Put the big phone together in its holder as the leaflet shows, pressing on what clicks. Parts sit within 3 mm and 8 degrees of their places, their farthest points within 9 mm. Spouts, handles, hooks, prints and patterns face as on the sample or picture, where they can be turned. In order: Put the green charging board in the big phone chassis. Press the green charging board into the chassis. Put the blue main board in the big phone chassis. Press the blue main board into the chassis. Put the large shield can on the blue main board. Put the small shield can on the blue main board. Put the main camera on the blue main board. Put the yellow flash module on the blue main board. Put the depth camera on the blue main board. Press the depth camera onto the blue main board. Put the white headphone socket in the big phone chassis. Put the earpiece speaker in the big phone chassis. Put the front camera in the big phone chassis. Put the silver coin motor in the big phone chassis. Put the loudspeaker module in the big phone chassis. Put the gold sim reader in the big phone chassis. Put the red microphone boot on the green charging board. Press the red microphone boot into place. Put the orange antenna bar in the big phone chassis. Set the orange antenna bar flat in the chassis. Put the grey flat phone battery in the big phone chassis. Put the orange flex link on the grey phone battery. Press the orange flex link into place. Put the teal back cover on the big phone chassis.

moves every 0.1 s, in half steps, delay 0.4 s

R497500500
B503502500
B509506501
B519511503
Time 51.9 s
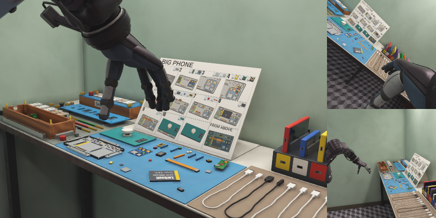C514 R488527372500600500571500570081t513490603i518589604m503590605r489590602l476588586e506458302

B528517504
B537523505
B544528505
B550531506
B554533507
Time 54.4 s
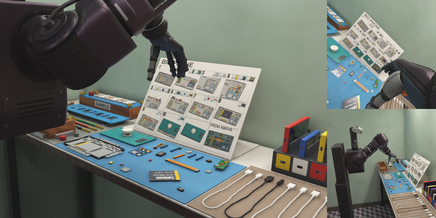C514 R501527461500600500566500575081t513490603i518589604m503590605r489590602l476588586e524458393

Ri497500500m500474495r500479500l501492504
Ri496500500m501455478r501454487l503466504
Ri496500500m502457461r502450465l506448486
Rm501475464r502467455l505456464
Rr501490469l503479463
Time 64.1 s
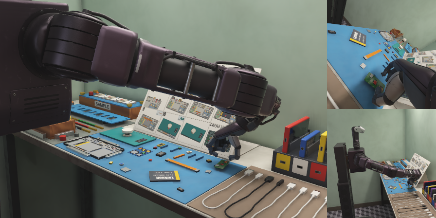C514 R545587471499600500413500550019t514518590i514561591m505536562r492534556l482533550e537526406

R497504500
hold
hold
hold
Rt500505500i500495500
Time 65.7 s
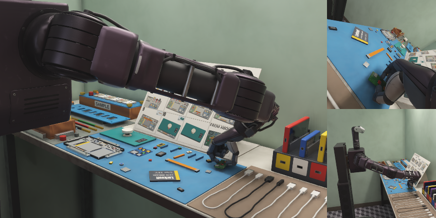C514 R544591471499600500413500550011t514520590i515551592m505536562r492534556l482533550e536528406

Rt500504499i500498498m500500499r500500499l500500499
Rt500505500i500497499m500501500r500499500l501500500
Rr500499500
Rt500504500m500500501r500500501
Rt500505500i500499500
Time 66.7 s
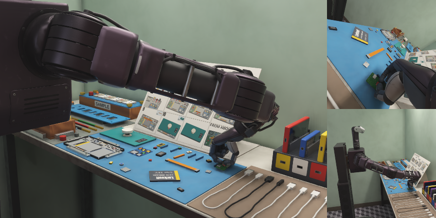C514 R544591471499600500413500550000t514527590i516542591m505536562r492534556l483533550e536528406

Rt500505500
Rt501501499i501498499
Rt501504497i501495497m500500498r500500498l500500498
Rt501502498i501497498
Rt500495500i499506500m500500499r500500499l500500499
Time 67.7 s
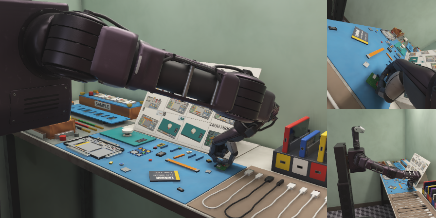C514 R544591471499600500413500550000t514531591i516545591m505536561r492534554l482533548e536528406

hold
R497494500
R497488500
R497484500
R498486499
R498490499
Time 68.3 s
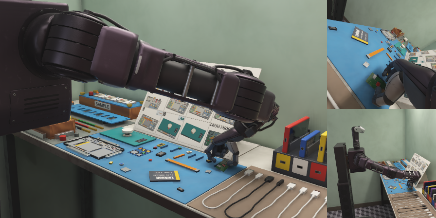C514 R544591471499600500413500550019t514518591i514561591m505536562r492534555l482533550e536528406

R497494500
hold
hold
hold
R500492497500498500500t500502500i500498500
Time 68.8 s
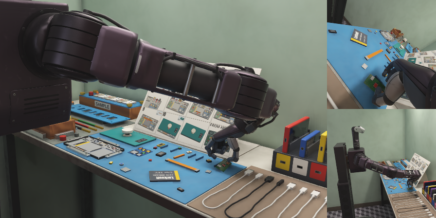C514 R544588471499600500413500550019t514518590i514561591m505536562r492534555l482533550e537527406

R504484495500496500500t501504499i501496499m500500498r500500498l500500498e506486499
R503488497t500501500i500499500m500500501r500500501l500499500
Ri500501500m500500501r500500501
R497502500l500500501
hold
hold
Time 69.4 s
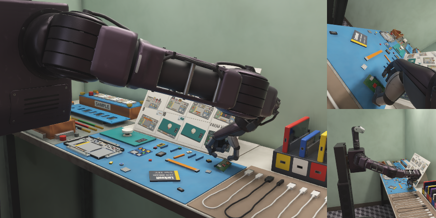C514 R544586471499600500412499548016t514519590i514559591m505536562r492534555l482533550e537526406

hold
hold
R500504497501502498500
R499510494501506498500
R499514494500506500500
R500514497500504500500
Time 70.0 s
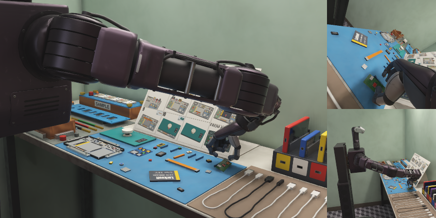C514 R544586470499600500412500548017t514519590i514560591m505536562r492534556l482533550e537525406

R498512499
R497510500
R497506500
hold
hold
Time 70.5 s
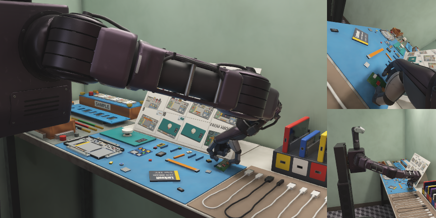C514 R545589469500600500414500551017t514519590i514560591m505536562r492534556l482533550e537527404

hold
Rt501505500i501495500
hold
Ri500495500
Ri500495500
Rt500501500i500495500
Rt500498500i501495500
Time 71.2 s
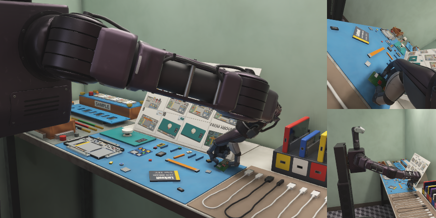C514 R545591470500600500414500551014t514521590i514558591m505536562r492534556l482533550e537528405

Rt499496500i500495500
Ri501495500
Ri501495500
Ri501495500
Ri500495500
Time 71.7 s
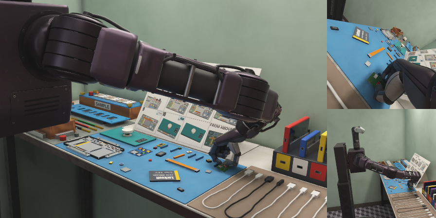C514 R545591470500600500414500551008t515523590i515551592m505536562r492534556l482533550e537528405

Rt501503500i500498499m500500499r500500499l500500499
R497500500t501504500i500498499m500501500r499500500l501500500
Rt500505500i500499500m500501500
Rt500505500m500500501
Rt500505500
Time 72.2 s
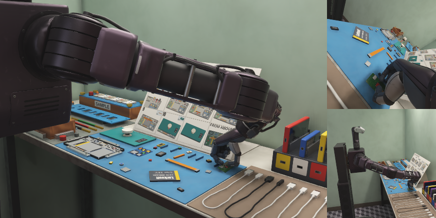C514 R545591470500600500414500551007t514520590i516543592m505536562r492534556l482533550e537528405

Rt500506500
Rt500506500r501500500
Rt500505500
Rt500505500
Rt500505500
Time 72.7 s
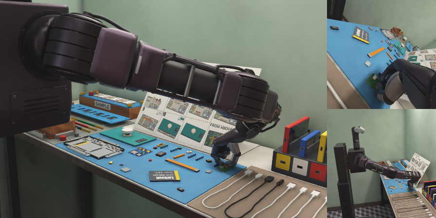C514 R545591470500600500414500551000t514528591i516542592m505537563r491534556l482533550e537528405

Rt500502499i500498499m500500499
Rt501504497i501495497m500500498r500500498l500500498
hold
Rt501501498i501499498
Rt500493501i499509500r499500500l500500501
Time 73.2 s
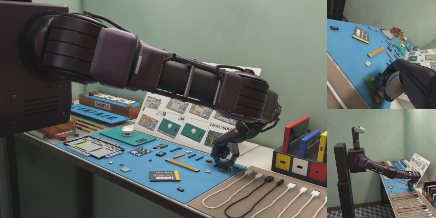C514 R545591470500600500414500551000t514534591i516543592m505536563r492534556l483533550e537528405

Rt500486500i498516500m500500501r499500501
Rt499486501i498516500
Ri498510500r500500501l500500501
Rm500500501
Rt500499499
hold
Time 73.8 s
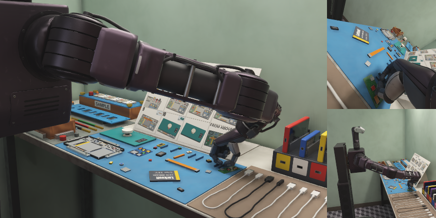C514 R545591470500600500414500551003t514528591i515550591m505537561r491534554l482533549e537528405

R498492499
R498486499
R497484500
R497486500
R497490500
hold
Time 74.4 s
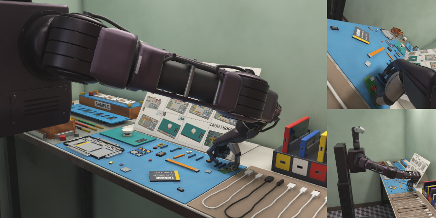C514 R545590469500600500414500551017t514519590i514560591m505536563r491534555l482533550e537528405

hold
R498494499
R501490498500498500500
R503488497500496500500
R501490498
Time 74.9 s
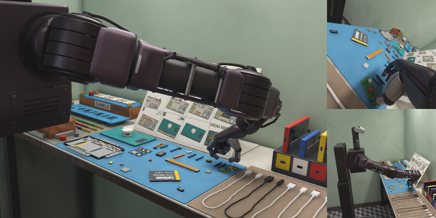C514 R545588470500600500414500551017t514519590i514560591m505536563r491534555l482533550e538526404

hold
R500500500
hold
R497502500
hold
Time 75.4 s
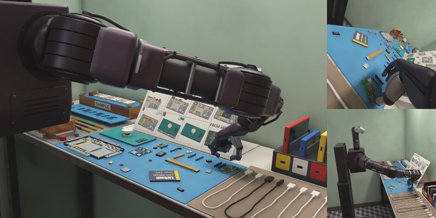C514 R546586469500600500413500550017t514519590i514560591m505536563r491534555l482533550e538526404

hold
hold
R498498499
R501498496 B500502500
R505498494 B500504500
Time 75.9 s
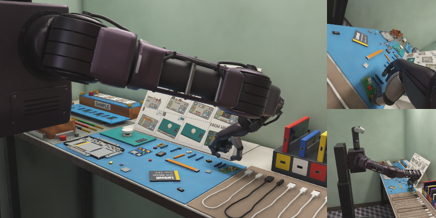C514 R546586469500600500413500550017t514519590i514560591m505536563r491534555l482533550e538526404

R509498492 B499507500
R510498490 B499509500
R513498487 B499511500
R517498486 B499513500
R521500484 B499514500
R521500481 B499515500
R521498481 B499515500
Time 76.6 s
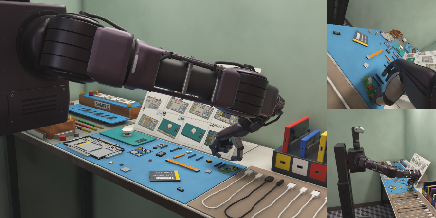C514 R546586469500600500413499550017t514519590i514560591m505536563r491534555l482533550e536526405

R524498481 B499516500
R522498482e500492503 B499516500
R521500481e502486504 B499516500
R520498482e502482507 B499515500
R521498484e498482512 B499514500
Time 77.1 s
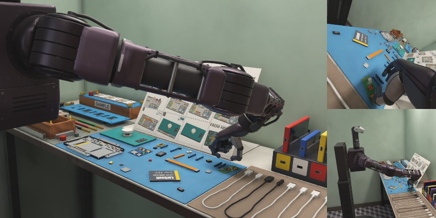C514 R546586469499600500413499550017t514519590i514560591m505536563r491534555l482533550e530526409

R520498485e499484514 B499513500
R516498487e497486513 B499512500
R512498489e497490510 B499510500
R508498491e498488512 B499507500
R506498492e497490510 B500505500
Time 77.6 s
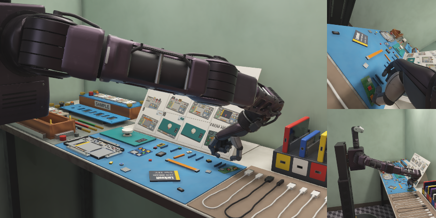C514 R546586469500600500413499550017t514519590i514560591m505536563r491534555l482533550e524523416

R504498495
hold
hold
hold
hold
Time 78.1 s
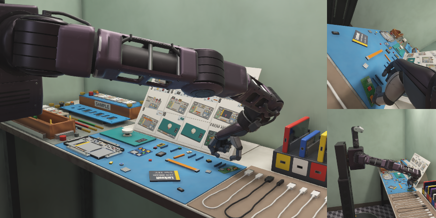C514 R546586469500600500413500550017t514519590i514560591m505536563r491534555l482533550e520520422

hold
R500498500500504500500
R503498500500510500500
R507498498500518500500
R510496498500524500500
R514496499500528500500
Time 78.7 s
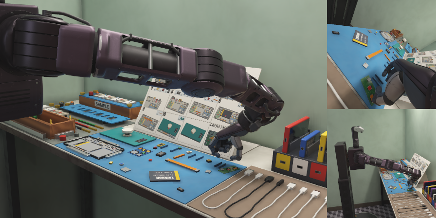C514 R546586469500600500413500550017t514519590i514560591m505536563r491534555l482533550e520520422

R517498498501532498500e510504466
R517500498500534497500e511504465
R515500497498532499500e505504465
R511500499500526500500e505506478
R508504499500522500500
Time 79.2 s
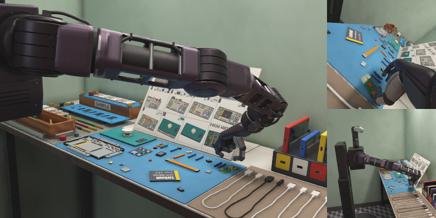C514 R549586469499600500423499564017t514519590i514560591m505536563r491534555l482533550e521519418

R503506500500516500500
R501506498501510498500
R498506499501504498500
R497504500
hold
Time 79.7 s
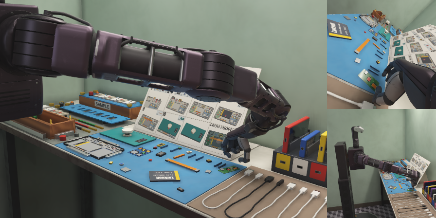C514 R553587469500600500442500581017t514519590i514560591m505536563r491534555l482533550e522520411

R497500500
hold
hold
hold
R497504500
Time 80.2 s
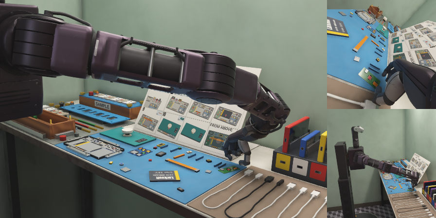C514 R553589469500600500446500584017t514519590i514560591m505536563r491534555l482533550e523520410

R497510500500502500500
R497514500
R497514500
R497512500
R497510500
R497506500
R498504499
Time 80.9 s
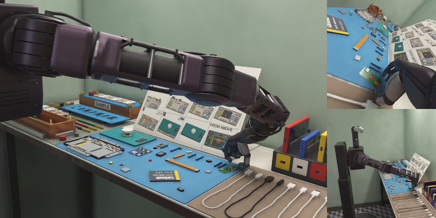C514 R553591469500600500447500585017t514519590i514560591m505536563r491534555l482533550e522522410

hold
Rt500499501
hold
hold
Rt501505500i501495500
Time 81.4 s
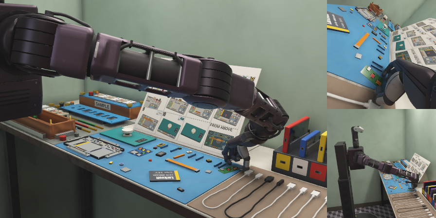C514 R553592469500600500447500585017t514519590i514560591m505536563r491534555l482533550e522524412

R498502499
Rt500505500
R496502499i500495500
hold
Rt499498500i500495500
Rt500496500i501495500
Ri501495500
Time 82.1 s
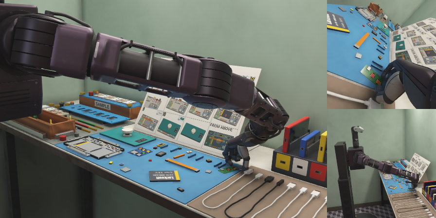C514 R553592469500600500447501585011t515522591i515555591m505536563r491534555l482533550e522523412

Ri501495500
Rt500499500i500495500
Ri500495500
Rt500502499i500499499m500500499
Rt501506499i501497498m500500497r500500498l500500498
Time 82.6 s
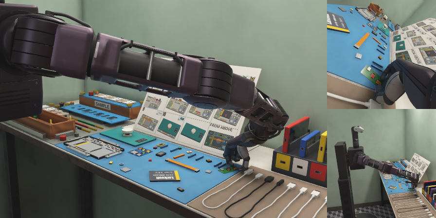C514 R553593469500600500447500585009t514521591i516548592m505536563r491534555l482533550e522523411

Rl501500498
R497496500m500500497r500500497
R497494500i500496498m500500497l501500498
R499490502r500500498
R497484500m500500497r500500498l500500498
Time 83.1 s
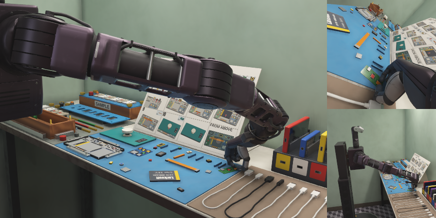C514 R553593469500600500447500585005t514523590i516544591m505537561r491534555l482533550e522524411

R497482500t499502498r500500498l500500498
R498486499
R497490500m500501498r500501498l500501498
R497494500
hold
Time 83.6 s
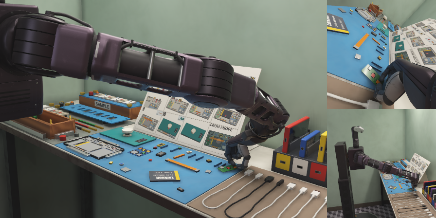C514 R553591469500600500447500585003t515525591i516545592m506537557r492534552l482533547e522522411

hold
Rr500501499l500501500
hold
hold
R490486502
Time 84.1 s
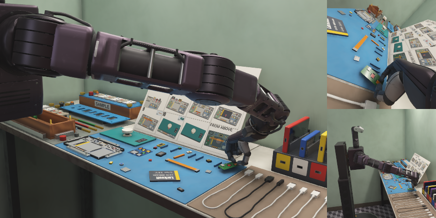C514 R553589469500600500447500585004t514525591i516545592m506538554r492535549l482534544e522521410

R479476506500498500500
R452474517500496500500
R423482530500494500500
R404490538500492500500
R396496541500492500500
R395498543500492500500
R395498543500492500500
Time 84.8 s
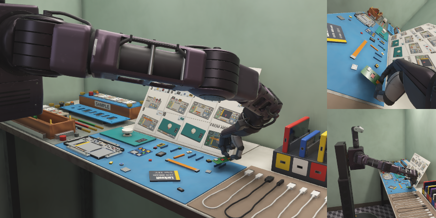C514 R547585472500600500445500583004t514525591i516545592m506538554r492535548l482535544e523518406

R393498541502492501500e498486527
R393498541502492501500
R395498543500492500500
R393498544500492500500
R395500543500492500500e485486563
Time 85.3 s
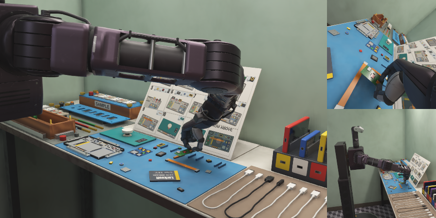C514 R520585483501600500439501579004t514525591i516545592m506538554r492535548l482535544e524515406

R393500541500492500500e480482569
R393498541500492500500e473476574
R395498543502492501500e466478579
R395498543502492501500
R394500540500492500500
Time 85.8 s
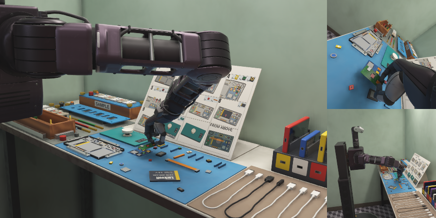C514 R493585494500600500433500575004t514525591i516545592m506538554r492535548l482535544e522511419

R393498541500492500500
R393500541500492500500e447504570
R396498541500492500500
R399500541500492500500
R410504537500494500500
